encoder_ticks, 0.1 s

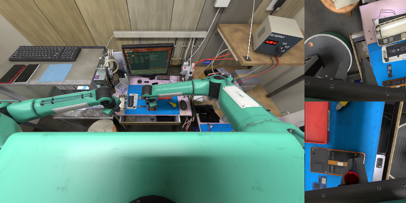R joints 64 14 -102 93 -124 87 -19, 490 -18 65, 9 -22 -97, -96 -28 -3, 6. L joints 51 57 -83 127 57 -82 -44, 394 239 135, 0 0 -100, 91 -42 0, 26. Torso joints 742. Base. Head 0 60. Camera 122 2 765, 50 0 -87, 0 -100 0
2777,2202,888,3103,642,3039,1827,6,2633,2698,1100,3490,2702,1115,1550,26,742,0,0,2048,2047,2732

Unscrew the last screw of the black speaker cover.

2780,2198,892,3102,647,3045,1830,0,2633,2698,1100,3490,2702,1116,1550,26,742,0,0,2048,2047,2732
